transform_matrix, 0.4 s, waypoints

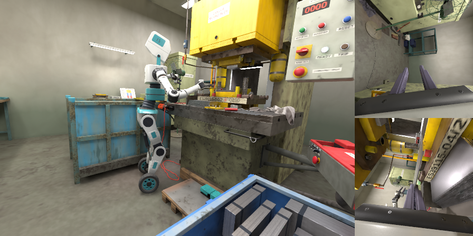R 504 -142 972, 41 91 -2, -1 -2 -100, 2. L 518 683 1084, 68 68 -27, 19 20 96, 40. Base. Camera -150 -1609 890, 27 95 -16, 96 -26 4
right matrix: 0.912 -0.005 0.411 0.504 -0.411 -0.015 0.911 -0.142 0.002 -1.000 -0.016 0.972; gripper: 0.002
left matrix: -0.712 0.189 0.676 0.518 0.702 0.197 0.684 0.683 -0.004 0.962 -0.273 1.084; gripper: 0.040
base: 0.000 0.000 0.000

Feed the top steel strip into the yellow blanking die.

right matrix: 0.970 0.006 0.245 0.529 -0.245 0.005 0.970 -0.127 0.005 -1.000 0.007 1.053; gripper: 0.000
left matrix: -0.486 0.155 0.860 0.548 0.874 0.061 0.483 0.630 0.022 0.986 -0.165 1.103
